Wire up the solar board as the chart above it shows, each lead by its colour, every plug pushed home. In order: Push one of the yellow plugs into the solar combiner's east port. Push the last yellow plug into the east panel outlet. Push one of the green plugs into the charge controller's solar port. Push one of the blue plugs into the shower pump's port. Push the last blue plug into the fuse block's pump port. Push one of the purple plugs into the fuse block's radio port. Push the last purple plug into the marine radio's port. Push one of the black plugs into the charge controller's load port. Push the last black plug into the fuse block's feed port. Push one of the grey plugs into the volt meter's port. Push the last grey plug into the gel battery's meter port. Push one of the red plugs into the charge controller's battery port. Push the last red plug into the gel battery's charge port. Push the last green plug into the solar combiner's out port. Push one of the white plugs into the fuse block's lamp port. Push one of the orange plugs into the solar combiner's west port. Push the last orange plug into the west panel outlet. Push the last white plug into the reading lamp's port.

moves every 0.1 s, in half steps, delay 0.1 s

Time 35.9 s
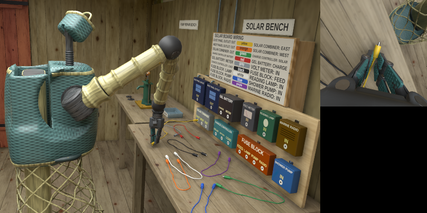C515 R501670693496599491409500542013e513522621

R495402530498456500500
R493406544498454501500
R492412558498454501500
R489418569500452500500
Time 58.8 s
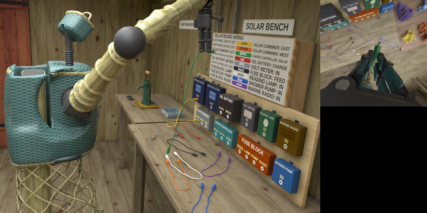C515 R553520601509599493471496404013e473514526

hold
hold
R503528538500476500500
R509558572500450500500
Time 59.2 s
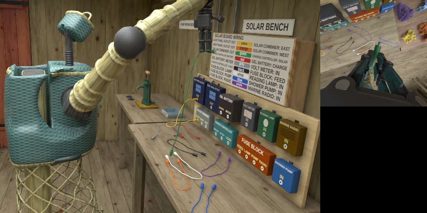C515 R553520601509599493471496404013e473514526

R514574582498442500500
R514576576500442500500
R510574566500450500500
R511570563502462500500
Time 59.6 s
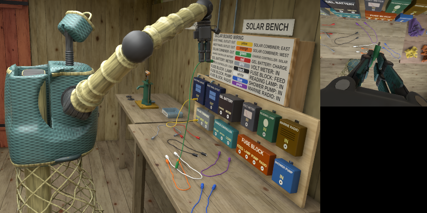C515 R556535618510599496511495401013e481517529

R512574567502478500500
R512578573
R509580572
R508582568
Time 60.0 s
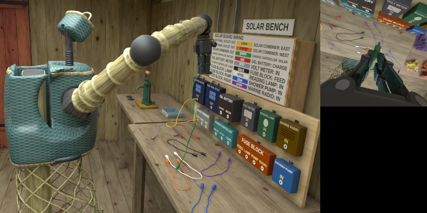C515 R559554634510599498529495404013e490520536

R508582566
R506584565
R504584565
R502586565e530504543
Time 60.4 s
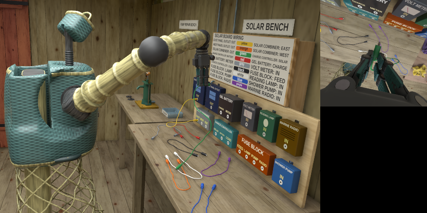C515 R560570647510599498529495404013e496522542

R501588562
R499588560
R497588559
R496590557
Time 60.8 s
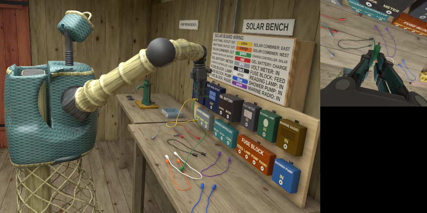C515 R560590661511599498529495404013e503523552

R496590557
R494590556
R494590556
R496592555
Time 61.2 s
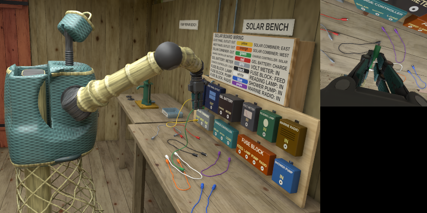C515 R559610673510599499529496405013e511527564

R503590554
R509590556
R517588556
R526586554
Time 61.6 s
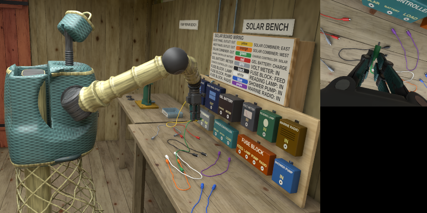C515 R559630685510599499529496404013e519534577

R539582551
R552578548
R562568542e524544562
R563556535
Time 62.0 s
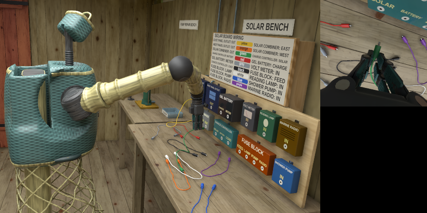C515 R569651698510600499529496405013e527547596

R555538526
R545526518
R527512507
hold
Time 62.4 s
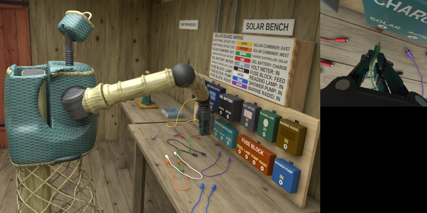C515 R579658703510599499529496405013e530553602

hold
hold
hold
hold
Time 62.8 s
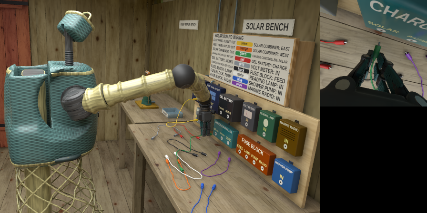C515 R580659703511599499529496404013e530553602

R500498498
R501498496
hold
hold
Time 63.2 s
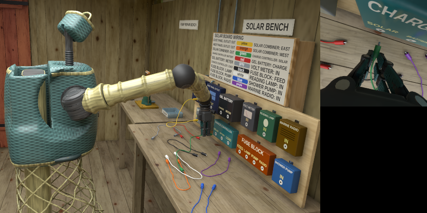C515 R580659703511599499529496404013e530553602

R500500500
hold
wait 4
R510500511
R519500521
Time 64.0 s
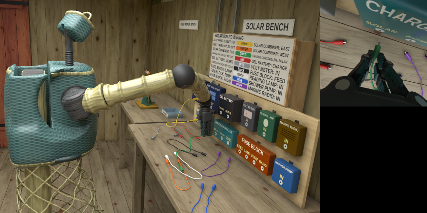C515 R581659703511599499529496404013e530554603

R520500518500498500500
R516500508
R512498503
R510498502
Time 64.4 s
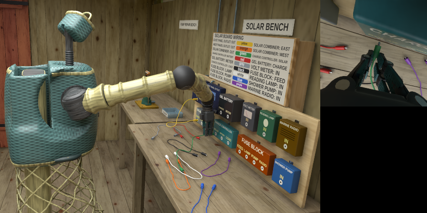C515 R585659706510599499530496405013e531556606

R511500505
R511500505
R515498506
R517500506
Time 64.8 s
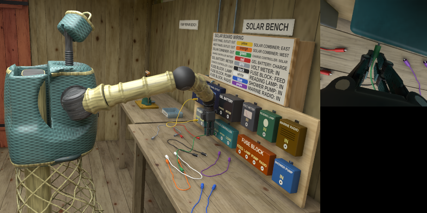C515 R587659706510599499530496405013e531556607

hold
R508502502
hold
hold
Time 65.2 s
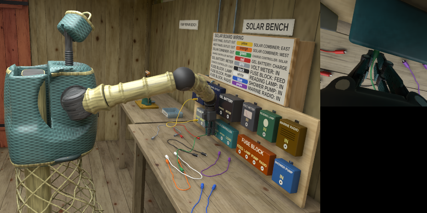C515 R588659707510600499530496405013e531557608

R512500503
R514500503
R517500506
R519500507
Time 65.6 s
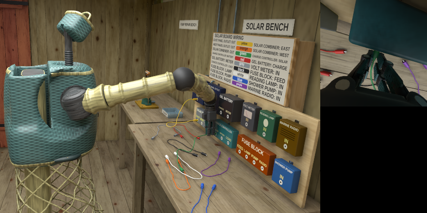C515 R588658707509600499530496405013e531558608

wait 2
R517500504
R514500503
R510500502
R508500502
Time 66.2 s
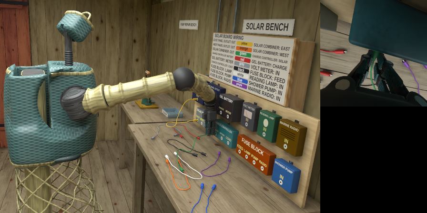C515 R588658707509600498530496405013e531558608

hold
hold
R508502502503500488500
R508504502506500485500
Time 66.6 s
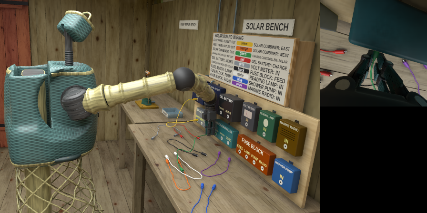C515 R588659707510599499530496405013e531558608

R512502503505500489500
R515500506
R517500506
hold
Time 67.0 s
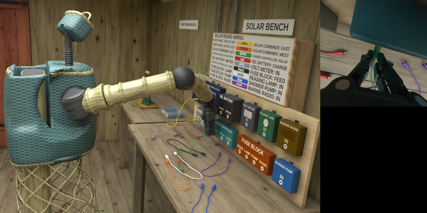C515 R588659707514599500529496405013e531556607

R514500503
R510500502
hold
hold
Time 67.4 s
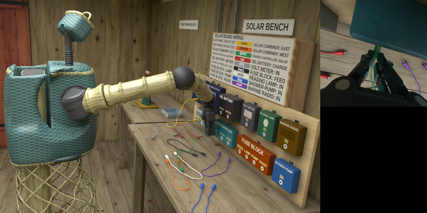C515 R588659707515599501529496405013e531556607

R512496503500500502500
R516494504498500508500
R515496506499500504500
hold
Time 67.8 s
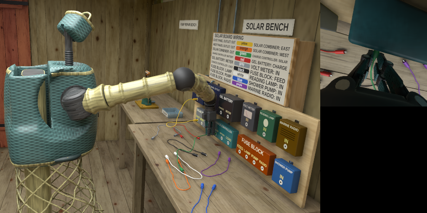C515 R588658707509600499530496405013e531558608

R510500502
R504500501
R500500500
R500498500
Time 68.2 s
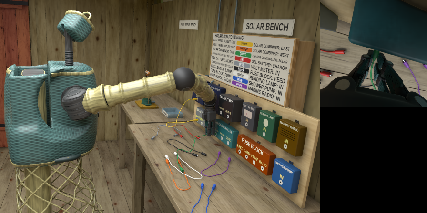C515 R588659707510599499530496405013e531557608

R498498500
hold
hold
R500498498500500500540
hold
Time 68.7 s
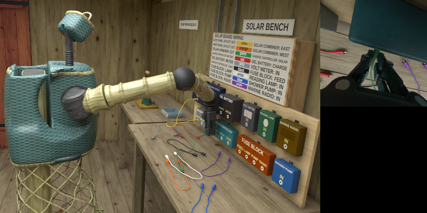C515 R588659707511599499530496405013e531557607

hold
R497500503
hold
hold
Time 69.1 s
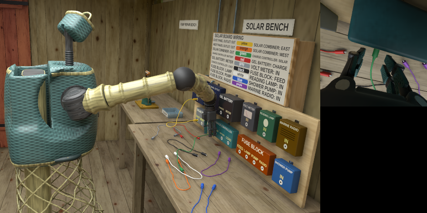C515 R588658707511599499530496405054e531557607

R484494492
R452484480
R436478469500510500500e485454461
R438478466500524500500
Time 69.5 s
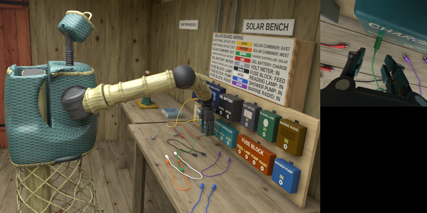C515 R581657704511599499529496404054e530554603

R446482462500544500500
R453486451500566502500
R456486439500580502500
R458488430500588502500
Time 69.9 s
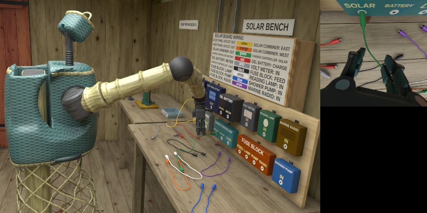C515 R570653694510599495490497401054e526544596

R466490423500590502500e475456461
R475494419500592500500
R484496417500592500500
R491498413500592502500
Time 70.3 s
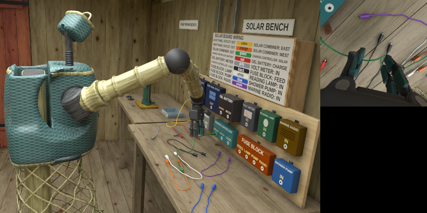C515 R563651677506599490429497430054e521534587

R497502415500590502500
R503504416500590500500e478478457
R505502417498590500500e477478459
R505502417498590500500e478480457
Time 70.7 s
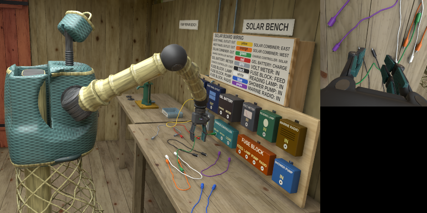C515 R563652658498599490400497492054e516529576

R506504417500590500500e476482457
R506504417500590500500
R504502437498568500500
R501500471498530500500
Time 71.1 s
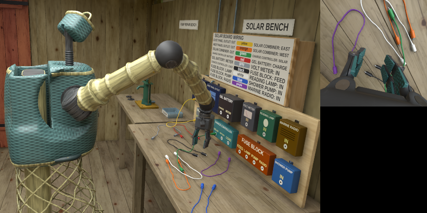C515 R564653639492599493417498556054e510525566

hold
hold
R500500502500500500500
R501500480500522500500
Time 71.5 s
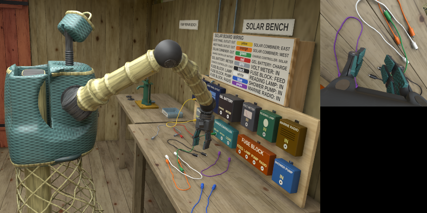C515 R564653638492599493422498562054e509525564

R503502447500558500500
R505504425500580500500
R506504417498588500500e470480465
R506504417498590500500e470476474
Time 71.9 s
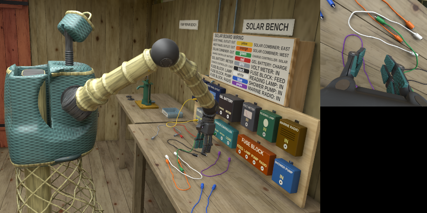C515 R565654623489599498466498594054e504522556

R506502419498590500500e468476471
R506502417498590500500e470478474
R506504417498590500500e470478480
R506504417498590500500e472476487
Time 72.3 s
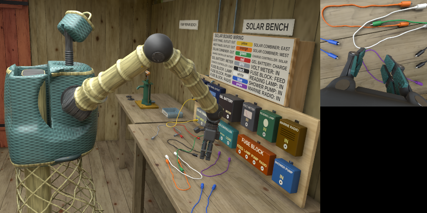C515 R567654607490599504526499597054e499519551

R506504419498588500500e475476494
R506504419498588500500e477488478
R506508419498588501500e477498467
R506514417498590501500e479506462
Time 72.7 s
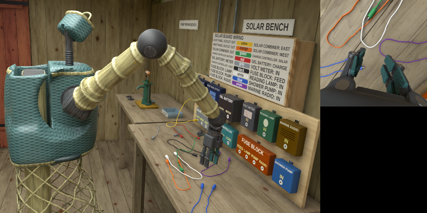C515 R568655588495600508582500558054e493515547

R508518419498590500500e484502475
R506522425498586500500e488504481
R504526435498580500500e495510480
R503532449500568500500e502514484
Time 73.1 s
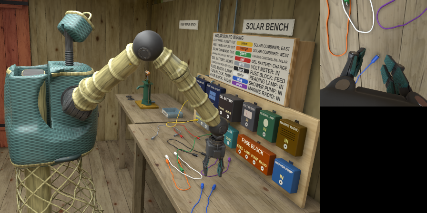C515 R570661569501600509599500486054e489517538

R502536468500550500500e514512503
R502528484498530501500e515506514
R501512496498512500500e510502511
hold
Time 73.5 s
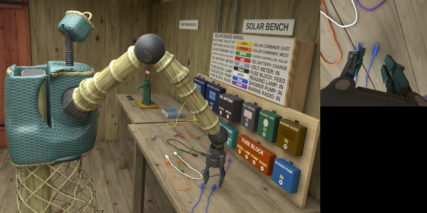C515 R571667564503600508592501461054e491519539

hold
hold
hold
hold
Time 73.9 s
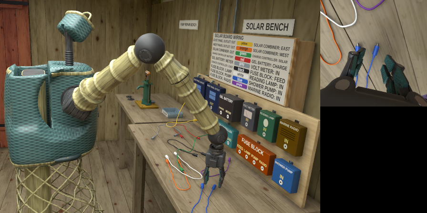C515 R570667564503600508592500461054e491519539

R497496503
R497498503
hold
R500500502
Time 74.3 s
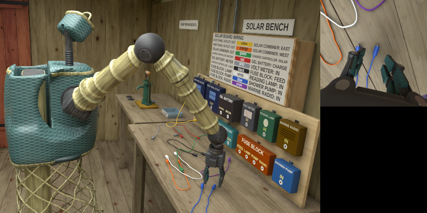C515 R570667564504600508592500461054e491518539

hold
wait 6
R498498500
hold
hold
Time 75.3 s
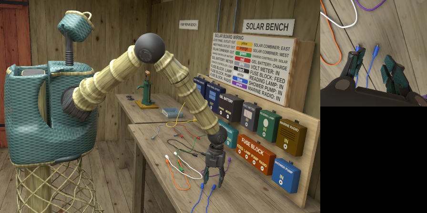C515 R570667564504600508592500461054e491518539

hold
R499514496500502500469
R498530491e510526484
R498536491500502500500e509534473
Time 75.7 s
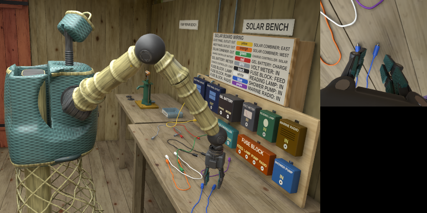C515 R570670563503600508592500460028e492521538

R499534496e511528482
R498522500e510516494
R499508504
R499502504
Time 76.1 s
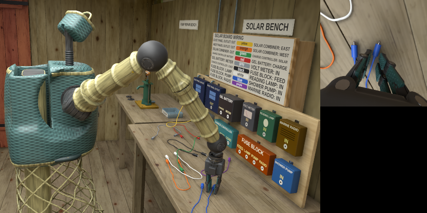C515 R570675562503600508592500460022e494525535

hold
hold
R500502500500500500477
hold
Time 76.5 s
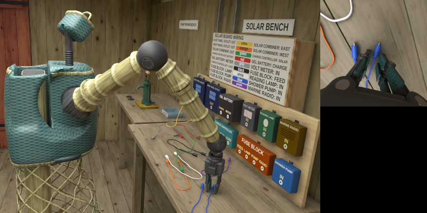C515 R570675563503600508592500460023e494525535

hold
hold
R500496500
R500472500500504500500
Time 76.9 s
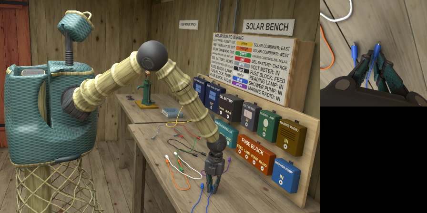C515 R570675563503600508592500460013e494525536

R502444500500508500500
R511418497500520500500
R523410489500532500500
R542418480500536500500
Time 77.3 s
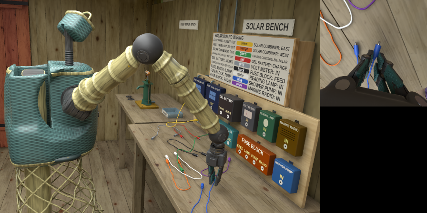C515 R572662561505600508586500450013e489519536

R561436472500536500500
R575466463500536500500
R586492460500536500500e534540496
R590508463500536500500e544554497
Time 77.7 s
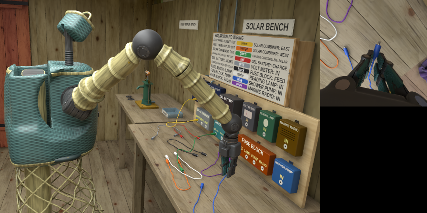C515 R586651555506600507569500428013e489515540

R592516463500538498500
R595518476499538498500
R594518489499536498500
R591518500499532496500e556564524
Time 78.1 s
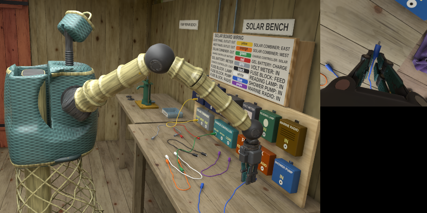C515 R607654548507600505546501411013e501528543

R585516507499530496500e552566523
R568514509499518498500e545554528
R551512511
R527508507
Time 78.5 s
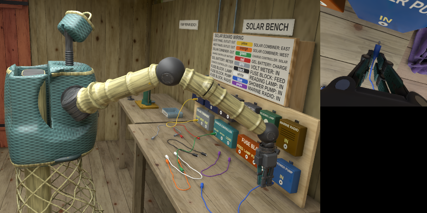C515 R626658549509600503529500404013e514543551

hold
hold
hold
hold
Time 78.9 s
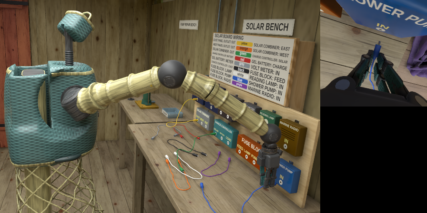C515 R626658549510599503530500404013e515544551

hold
hold
hold
hold
hold
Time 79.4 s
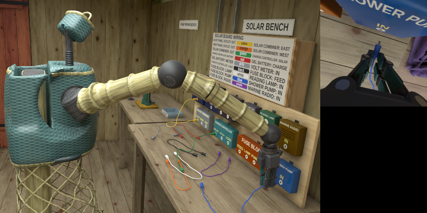C515 R627658549510600503530500404013e515544551

R510498511
R517496521e511514507
R518498519e508518500
R514498510e505518495
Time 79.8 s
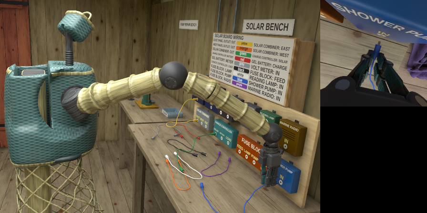C515 R629658552509600503530500405013e516545552

R512498503
R510498502500500498500
R511498507
R511498507
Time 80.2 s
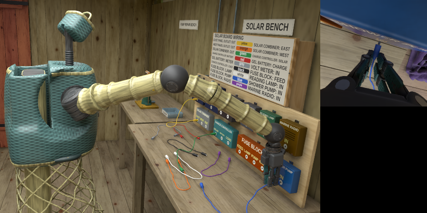C515 R632658553510599503530500404013e517548552

R513498505
R515496506
R513498505
hold
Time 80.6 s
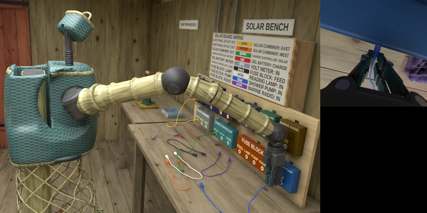C515 R634658553509600503530500405013e519551554

hold
R507498504
R511498505
hold
hold
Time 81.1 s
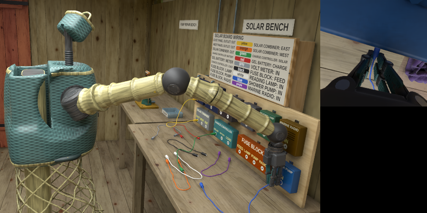C515 R634658553509600503530500405013e519552554

R507500504
R502500500
R500498500
R498498501
